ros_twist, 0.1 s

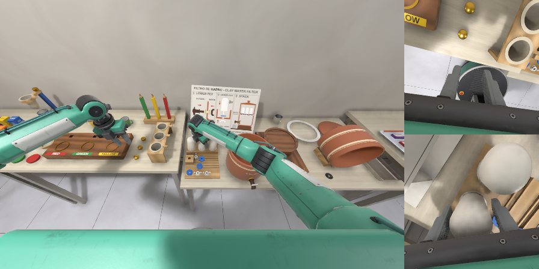R 671 -1 82, 12 -16 -98, -76 -65 1, 63. L 527 368 273, 4 -10 -99, 12 -99 10, 35. Base. Head 0 48. Camera 135 2 769, 67 0 -75, 0 -100 0

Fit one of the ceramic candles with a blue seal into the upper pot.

right_twist: {linear: {x: -0.001, y: 0.000, z: 0.006}, angular: {x: 0.04, y: 0.01, z: 0.00}}
right_gripper: {position: 0.023}
left_twist: {linear: {x: 0.000, y: 0.000, z: 0.000}, angular: {x: 0.00, y: 0.00, z: 0.00}}
left_gripper: {position: 0.035}
cmd_vel: {linear: {x: 0.000, y: 0.000}, angular: {z: 0.00}}
head: {pan: 0.00, tilt: 0.00}
